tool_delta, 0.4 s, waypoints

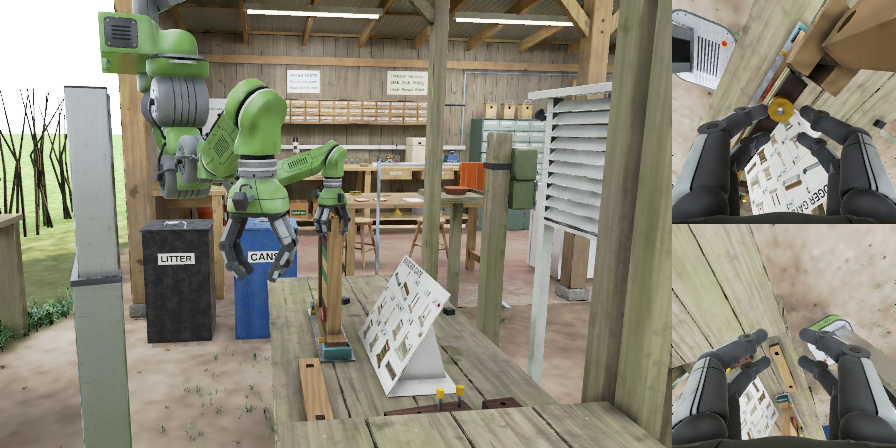R -120 227 837, 1 100 1, -99 1 16, 34, tips 19 -25 147, 18 25 147, -18 24 146, -18 -25 147. L -9 339 1714, 0 100 0, 76 0 65, 34, tips 18 25 146, 18 -25 147, -18 -24 147, -18 24 147. Base. Camera 1364, 0 18 98, 100 -1 0

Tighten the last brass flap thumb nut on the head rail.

R500500500500501501501i500500500m500500500r500501500 L502497500500500500499t500500500i500500500m500501500r500500500 B500500500
